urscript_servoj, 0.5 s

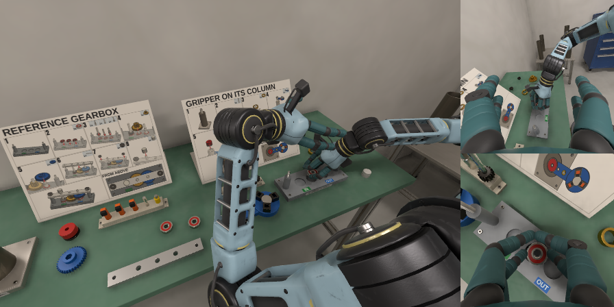R joints 54 41 -76 120 -138 69 -50, 455 -38 56, 41 32 -85, 61 -79 0, 0, tips 19 -10 127, 19 4 125, -19 23 131, -19 -24 131. L joints 19 25 4 136 -88 86 -124, 384 80 320, 20 -93 -31, -97 -15 -18, 112, tips 19 66 131, 19 -66 131, -19 -66 131, -19 66 131. Torso joints 655. Base. Camera 71 406 588, 70 -27 -66, -38 -93 -3
servoj([0.9510, 0.7198, -1.3302, 2.0949, -2.4047, 1.1992, -0.8759]) # right
rq_move(255) # right
set_thumb([0.019, -0.010, 0.127]) # right
set_index([0.019, 0.004, 0.125]) # right
set_middle([-0.019, 0.023, 0.131]) # right
set_ring([-0.019, -0.024, 0.131]) # right
servoj([0.3282, 0.4435, 0.0664, 2.3659, -1.5350, 1.4984, -2.1594]) # left
rq_move(0) # left
set_thumb([0.019, 0.066, 0.131]) # left
set_index([0.019, -0.066, 0.131]) # left
set_middle([-0.019, -0.066, 0.131]) # left
set_ring([-0.019, 0.066, 0.131]) # left
set_torso([0.655])
set_base([0.000, 0.000, 0.0000])

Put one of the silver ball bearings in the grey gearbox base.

servoj([0.9414, 0.7096, -1.3444, 2.0873, -2.4111, 1.1796, -0.8968]) # right
set_thumb([0.019, -0.009, 0.126]) # right
set_index([0.019, 0.002, 0.124]) # right
set_middle([-0.019, 0.001, 0.123]) # right
set_ring([-0.019, -0.001, 0.123]) # right
set_base([0.000, 0.000, 0.0003])
